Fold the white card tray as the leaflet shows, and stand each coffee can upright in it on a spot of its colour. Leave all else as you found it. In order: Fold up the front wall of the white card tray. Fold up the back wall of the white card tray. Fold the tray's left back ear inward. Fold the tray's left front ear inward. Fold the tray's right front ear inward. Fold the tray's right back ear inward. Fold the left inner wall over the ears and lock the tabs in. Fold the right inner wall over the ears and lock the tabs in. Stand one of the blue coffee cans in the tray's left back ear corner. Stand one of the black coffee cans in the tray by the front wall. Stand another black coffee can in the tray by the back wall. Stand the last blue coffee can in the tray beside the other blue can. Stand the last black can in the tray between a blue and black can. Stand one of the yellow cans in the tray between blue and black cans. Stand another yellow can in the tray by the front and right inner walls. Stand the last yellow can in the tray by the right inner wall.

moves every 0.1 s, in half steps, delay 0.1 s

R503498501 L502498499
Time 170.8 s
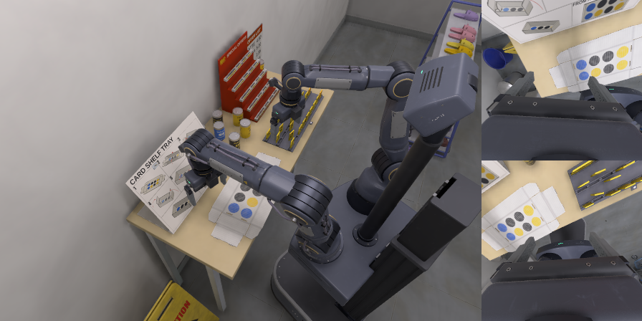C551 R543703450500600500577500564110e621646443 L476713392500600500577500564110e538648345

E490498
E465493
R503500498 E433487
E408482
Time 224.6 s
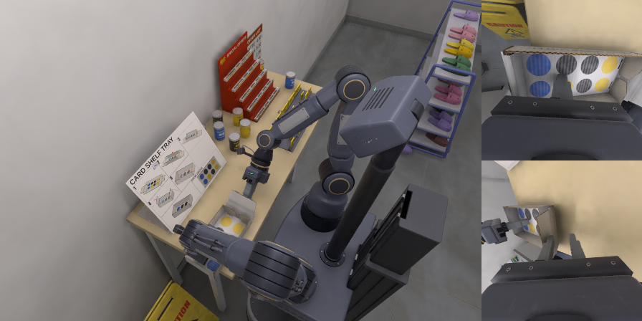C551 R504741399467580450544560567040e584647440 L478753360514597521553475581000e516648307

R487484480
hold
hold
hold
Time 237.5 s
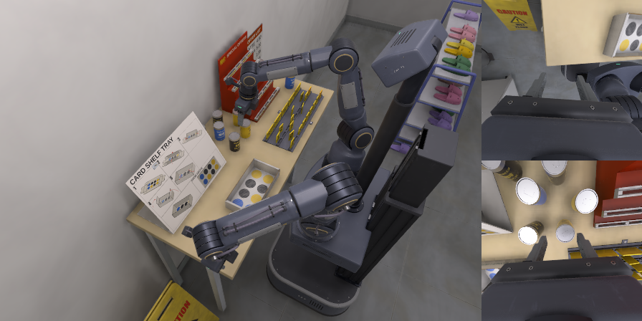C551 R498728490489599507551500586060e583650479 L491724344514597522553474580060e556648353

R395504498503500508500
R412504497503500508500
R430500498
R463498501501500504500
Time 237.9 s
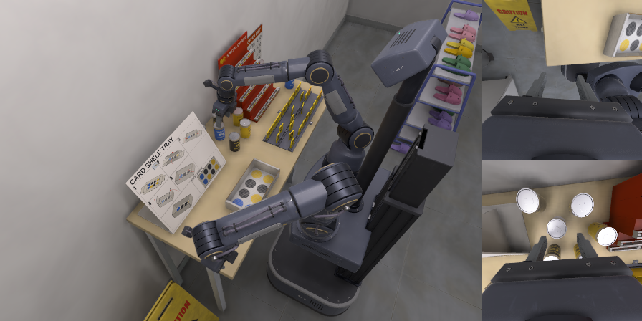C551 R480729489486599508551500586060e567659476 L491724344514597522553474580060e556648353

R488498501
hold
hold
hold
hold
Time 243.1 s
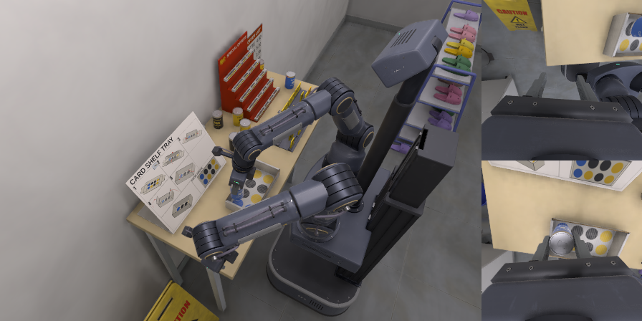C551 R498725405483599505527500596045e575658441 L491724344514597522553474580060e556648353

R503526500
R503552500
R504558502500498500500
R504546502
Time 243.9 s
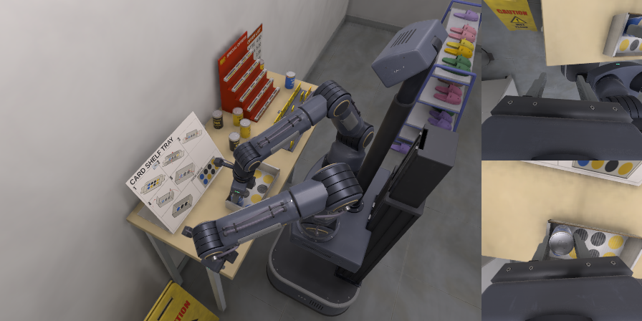C551 R498740405484599505526500596046e573659440 L491724344514597522553474580060e556648353

hold
R501494502
R501470502
R504446505500500500507
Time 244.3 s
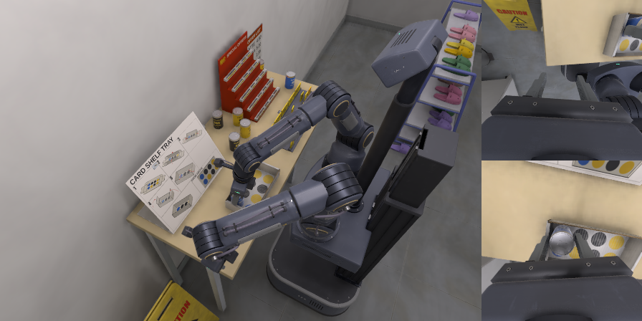C551 R498739405484599505526500596053e573659440 L491724344514597522553474580060e556648353

R504446522
R501460544499500498500
R501480573498500494500
R500492591498500494500
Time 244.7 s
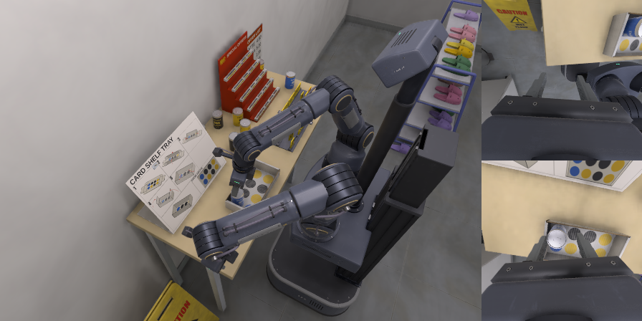C551 R498729412485599504526500597060e575656447 L491724344514597522553474580060e556648353

R500498601498500494500
R500500601499500493500
R500500604498502491500
R500498601498500491500
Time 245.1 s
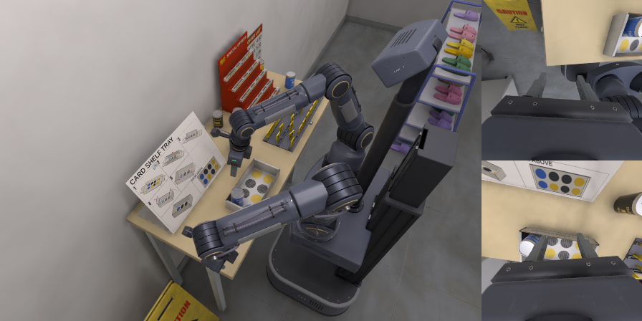C551 R497729436491600502526500596060e575653459 L491724344514597522553474580060e556648353

R500498604499500493500e499498541
R501500603499500493500e499500538
R501498603498500494500
R500498601498500494500
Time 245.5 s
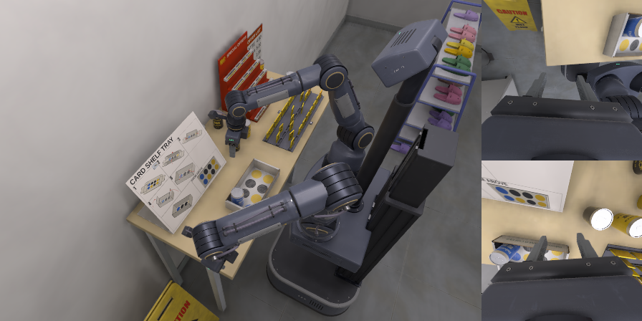C551 R497729456496600501526500597060e575653468 L491724344514597522553474580060e556648353

R501498583498500494500
R500498566499500496500
R501498534
hold
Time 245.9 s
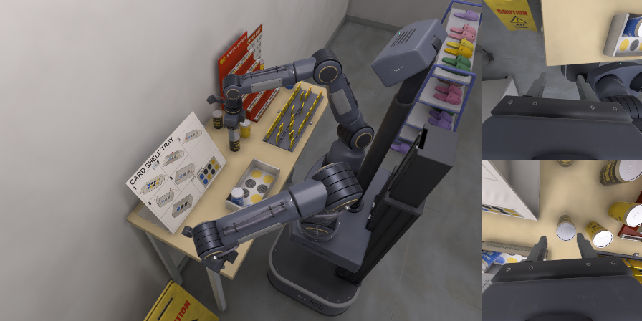C551 R496729473500600500526500597060e573655474 L491724344514597522553474580060e556648353

R503500500
hold
R503502500
R503520500
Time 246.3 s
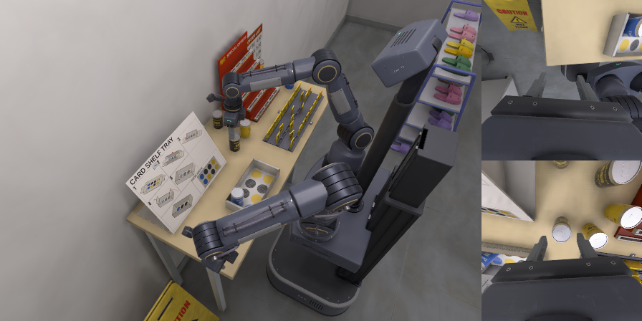C551 R496729473500600500526500597060e573655474 L491724344514597522553474580060e556648353

R503542500
R503552500
R502548499
R502526499
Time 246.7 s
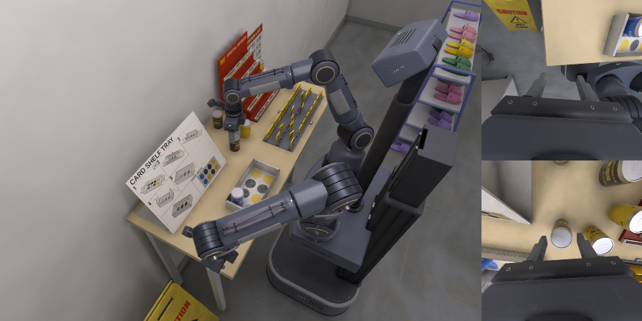C551 R496738473500600500526500597060e571656474 L491724344514597522553474580060e556648353

R503506500
hold
R503498500500500500460
R503498500500500500460
R503498500500500500460
hold
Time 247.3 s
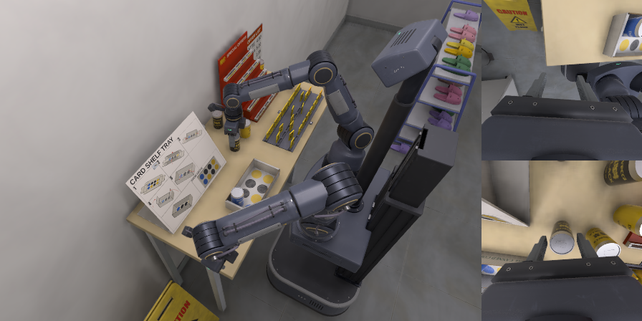C551 R496740473500600500526500597060e571656474 L491724344514597522553474580060e556648353

hold
R501500502500500500460
R501500502500500500490
R501500502500500500490
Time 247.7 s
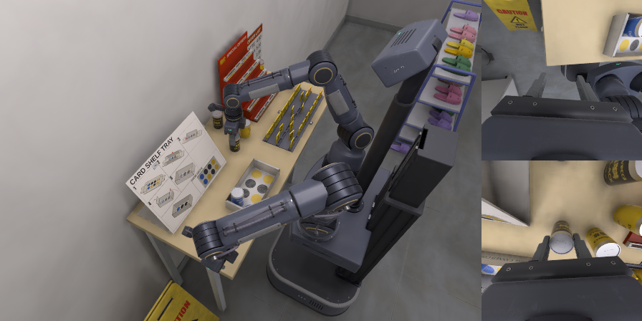C551 R496740473500600500526500597045e571656474 L491724344514597522553474580060e556648353

R503494500500500500490
R503468500
R503438498
R509420485
R518420468
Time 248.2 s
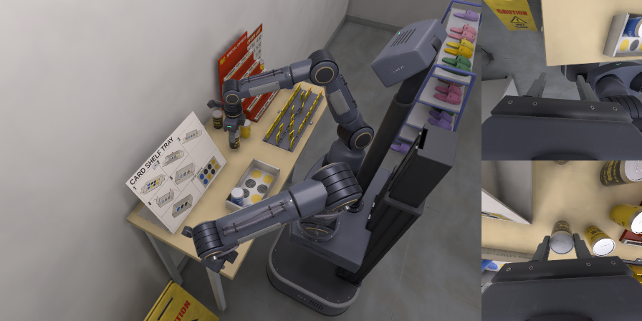C551 R497732472500600500526500596045e574654474 L491724344514597522553474580060e556648353

R535450440
R545482417
R549500404
R551504402
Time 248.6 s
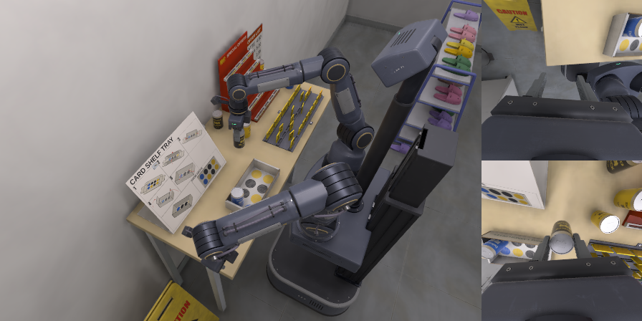C551 R504724458500600500526500597045e581650469 L491724344514597522553474580060e556648353

R551502405
R549502406
R551502405
R551502405e523494462
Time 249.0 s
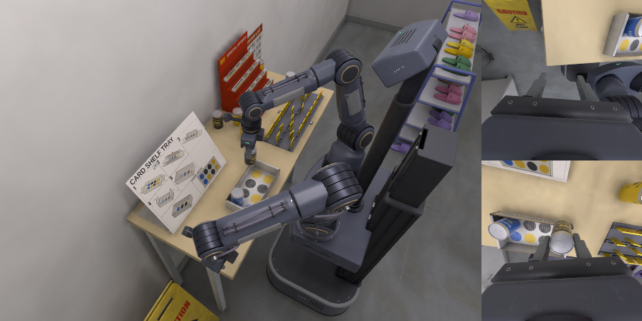C551 R514725437500600500526500597045e586648462 L491724344514597522553474580060e556648353

R541500423
R532500440
R520500467
R509498488
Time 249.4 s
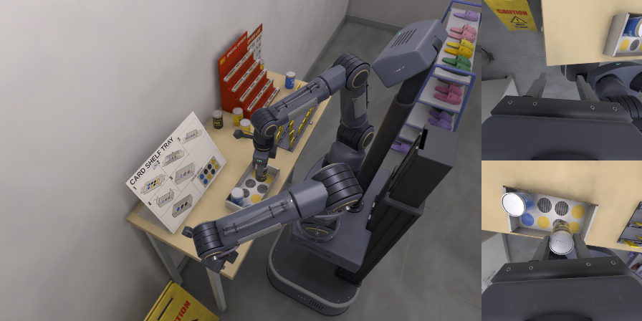C551 R522725421500600500526500597045e589648457 L491724344514597522553474580060e556648353

hold
hold
hold
hold
R503526500
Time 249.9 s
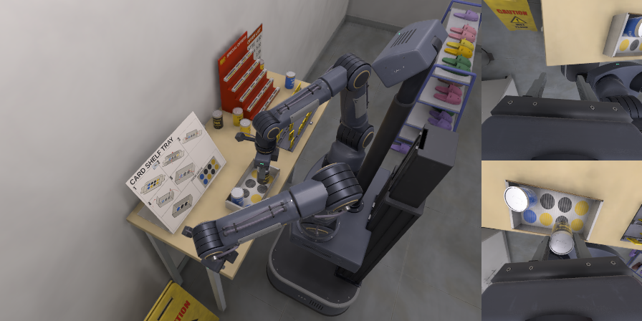C551 R522725421500600500526500597045e589648457 L491724344514597522553474580060e556648353

R504552502
R504556502
R504544502
R503534500
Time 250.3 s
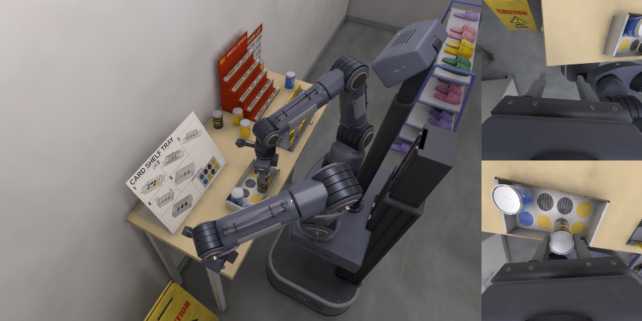C551 R523737421500600500526500597045e587649455 L491724344514597522553474580060e556648353

R503522500500500500510
R503510500500500500508
hold
hold
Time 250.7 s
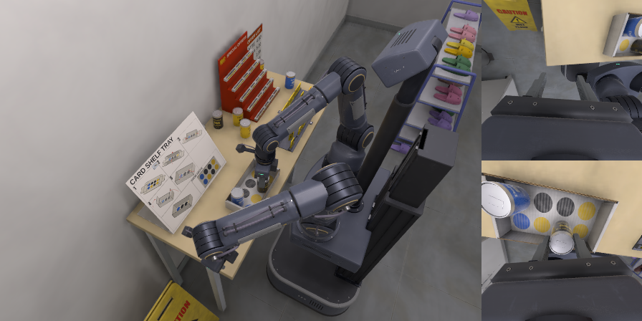C551 R523740421500600500526500597055e586649455 L491724344514597522553474580060e556648353

R501494502
R501468502
R501444507500502503507
R487448533
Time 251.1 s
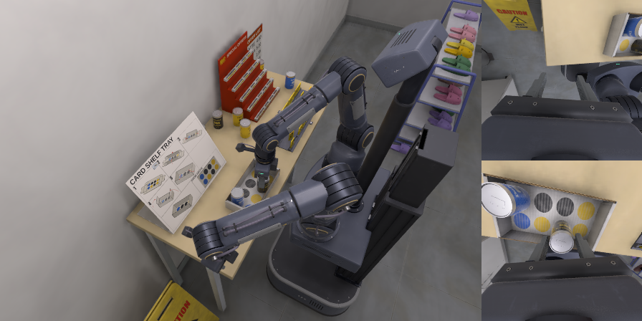C551 R522735421500600500526500596053e588648456 L491724344514597522553474580060e556648353

R471464563502502503500
R458484583502504503500
R454494591501504504500
R453500597502504506500
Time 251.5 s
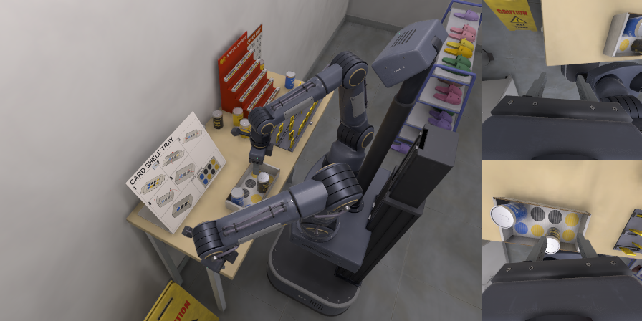C551 R515729435498600501529500596060e586648463 L491724344514597522553474580060e556648353

R454498594502504506500
R452498595502504506500
R454500594502504506500
R453500597502504506500
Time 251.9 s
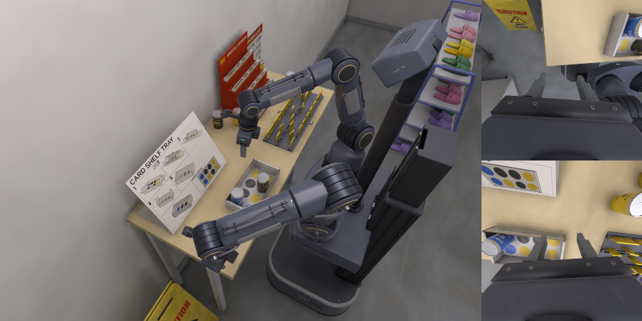C551 R504729455494600502531500595060e582650469 L491724344514597522553474580060e556648353

R454498594502504506500
R455498593502504506500
R454498594502504506500
R452498595502504506500
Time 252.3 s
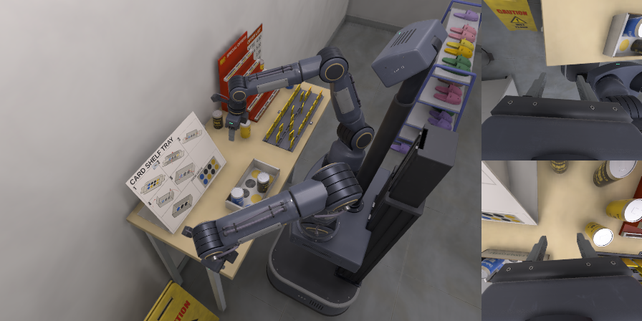C551 R494729476490599504534500594060e575654475 L491724344514597522553474580060e556648353

R454498594502504506500
R455498593503504508500
R457498589503504508500
R463498577502504506500
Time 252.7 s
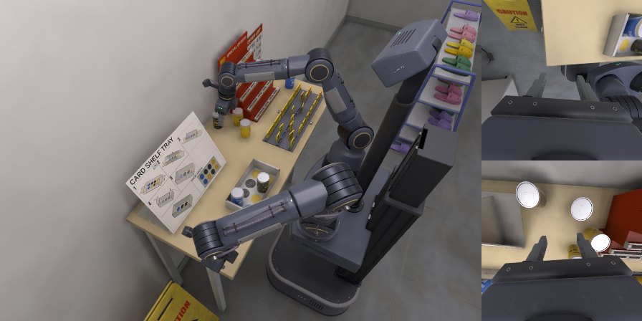C551 R482729499485599506537500593060e567660482 L491724344514597522553474580060e556648353

R471500560
R486498534501502502500
R497498510
hold
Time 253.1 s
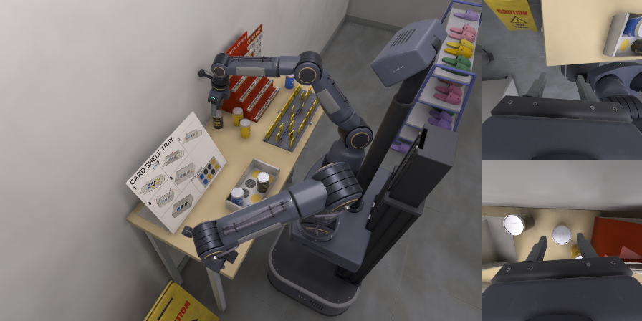C551 R478729507484599507539500592060e563664485 L491724344514597522553474580060e556648353

hold
R503522500
R501544502e494506495
R501552502
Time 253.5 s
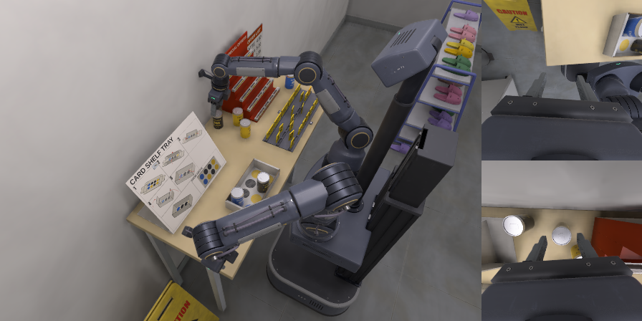C551 R478733507484599507539500592060e562665485 L491724344514597522553474580060e556648353

R500546500
R502528499
R503510500
hold
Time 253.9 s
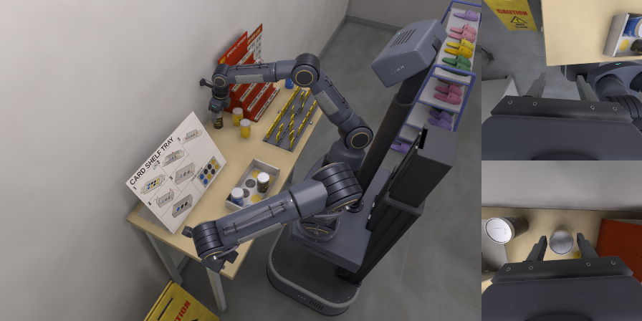C551 R477741507484599507539500592060e561666485 L491724344514597522553474580060e556648353

R503498500500500500460
R503498500500500500460
R503498500500500500460
R503498500498500501460
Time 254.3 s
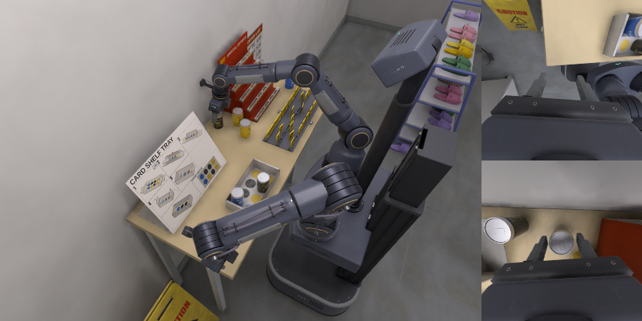C551 R478741507484599507539500592045e561666485 L491724344514597522553474580060e556648353

R501498502498500501460
R501498502500500500490
R503492500500500500490
R503466500501500502490
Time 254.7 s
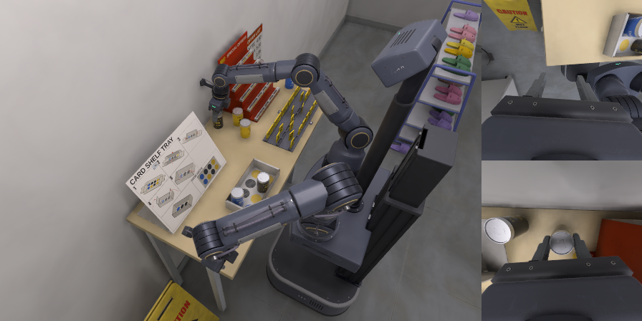C551 R478740507485599506539500592044e561666485 L491724344514597522553474580060e556648353

R505440494
R516436465
R530450434
R538468415
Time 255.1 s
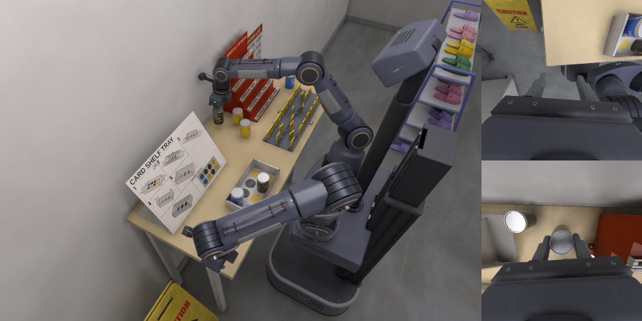C551 R482728497483598507539500592044e567660481 L491724344514597522553474580060e556648353

R542480407
R544484403
R544482403
R544482403
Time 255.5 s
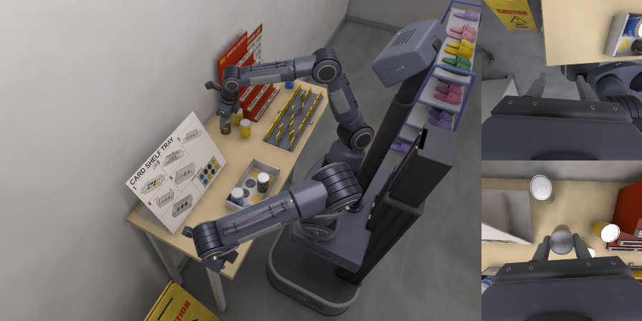C551 R489725479483598507539500592044e576653473 L491724344514597522553474580060e556648353

R543482401
R544484403
R542484404
R544482403
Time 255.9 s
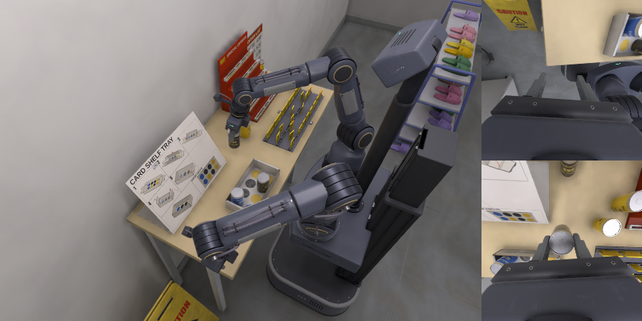C551 R499721454484598507539500592044e584649466 L491724344514597522553474580060e556648353

R543482401
R544484403
R541484410
R536486419
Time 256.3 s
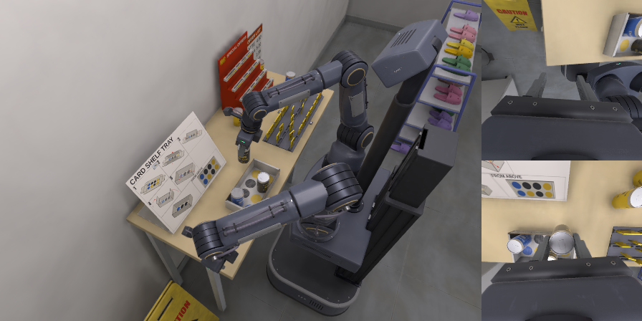C551 R507718436484598507539500592044e589648459 L491724344514597522553474580060e556648353

R528488438
R517492467
hold
hold
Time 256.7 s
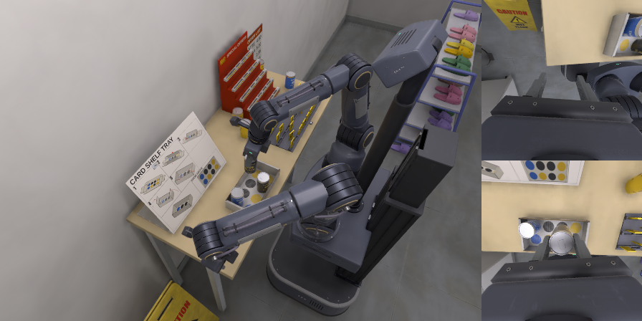C551 R511717427484598507539500592044e590647456 L491724344514597522553474580060e556648353

hold
R503526500
R503554500e493504488
R503570500e489506486
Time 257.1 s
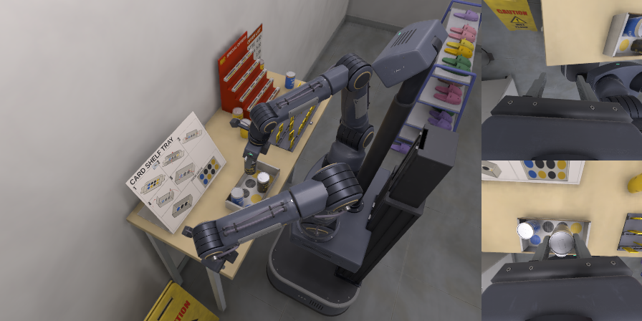C551 R511725427484598507539500592044e590648455 L491724344514597522553474580060e556648353

R503570500e486506488
R502564503e484506489
R502548503e487506490
R504532502
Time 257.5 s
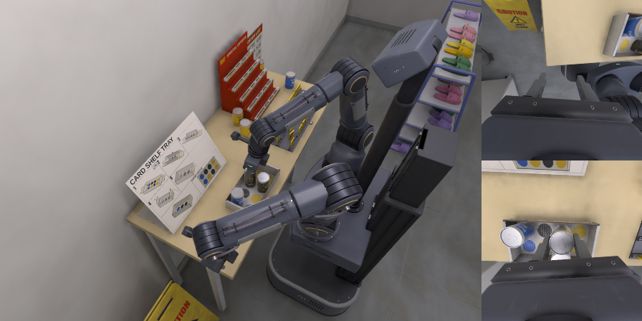C551 R511737428484598507539500592044e587649453 L491724344514597522553474580060e556648353

R503520500500500500510
R503510500500500500508
hold
hold
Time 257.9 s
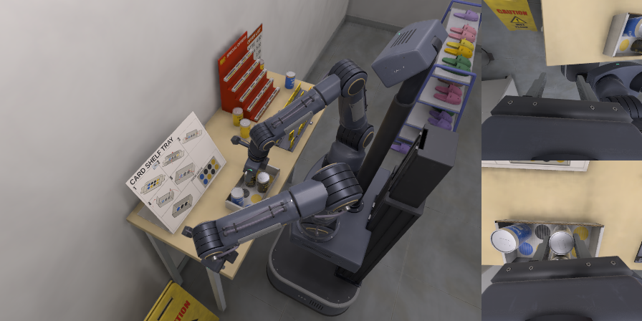C551 R511740428484598507539500592053e586650452 L491724344514597522553474580060e556648353

hold
hold
R503492500
R503468500
R503444508500500500507
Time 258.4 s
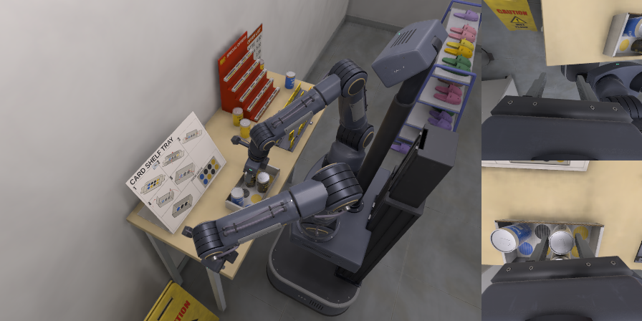C551 R511737427484598507539500592052e587649453 L491724344514597522553474580060e556648353

R515446536499500498500
R527464568499502498500
R535484587498502497500
R539494596498502497500
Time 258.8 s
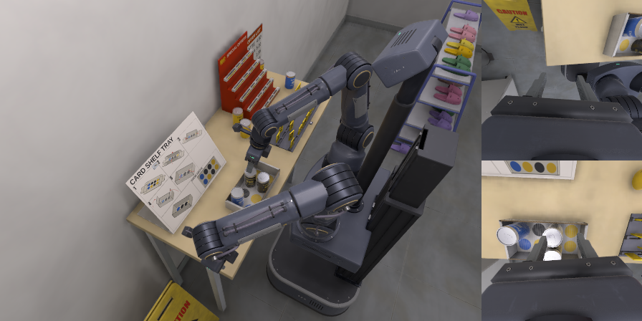C551 R515729440485599506540500592059e594646462 L491724344514597522553474580060e556648353

R541498599499504496500
R540500598
R539500599500502497500
R539498599498502497500
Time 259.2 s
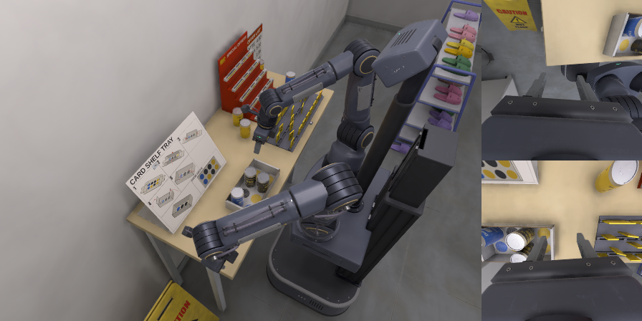C551 R524729462488599506541500591059e603644475 L491724344514597522553474580060e556648353

R539498599498504497500
R540500601500504497500
R540500598500502497500
R541500599499502496500
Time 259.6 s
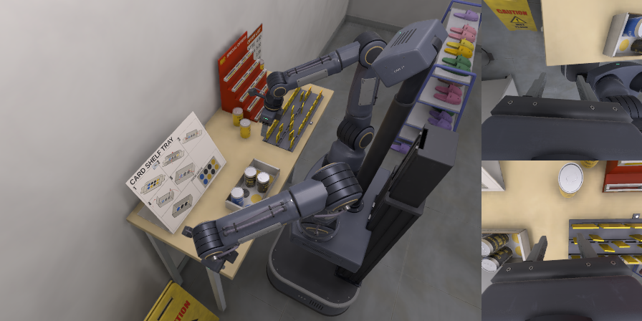C551 R531729480489599504543501590059e612645484 L491724344514597522553474580060e556648353

R541500599499502496500
R539498599499504496500
R539498599
R539500599500502497500
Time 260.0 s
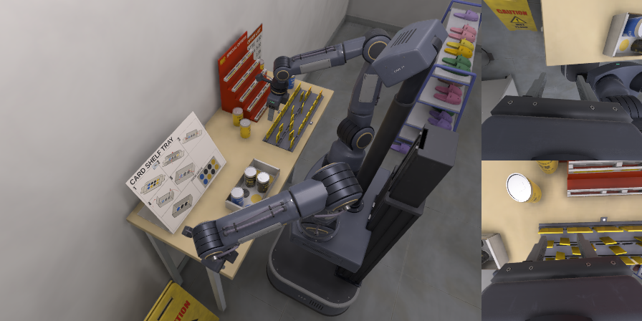C551 R539729502493600503545501589059e617646489 L491724344514597522553474580060e556648353

R540500601500502497500
R540498601498504497500
R539498596
R539500596500502497500
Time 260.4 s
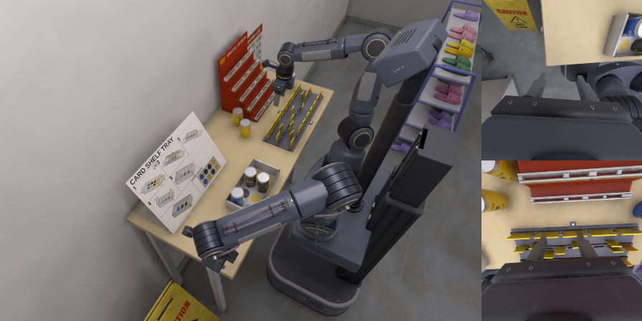C551 R548729524495600502547501588059e618646491 L491724344514597522553474580060e556648353

R539500599500502497500e469502506
R537498597499504496500
R539498599
R539500596500502497500
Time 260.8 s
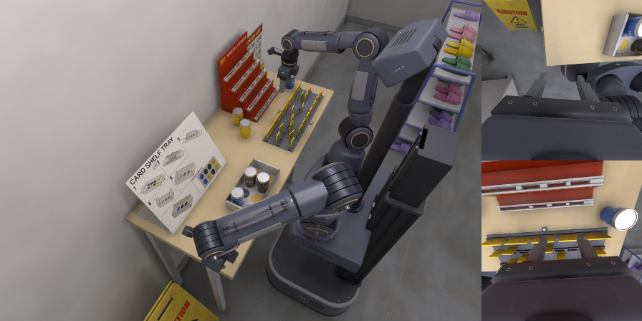C551 R557729548497600501549501587059e610647494 L491724344514597522553474580060e556648353

R538500592500502497500
R536500589500502497500
R532500577499502498500
R525498562499502498500
